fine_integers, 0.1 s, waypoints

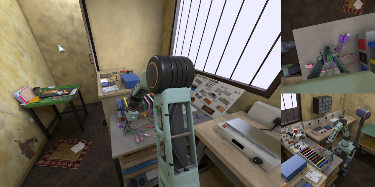R 476 62 843, -3 31 -95, 100 9 0, 11. Base. Camera 6 106 1391, 83 -27 -48, -31 -95 0
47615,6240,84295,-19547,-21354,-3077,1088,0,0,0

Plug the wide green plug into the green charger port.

48084,7664,84295,-19621,-21303,-3097,0,2,-7,3
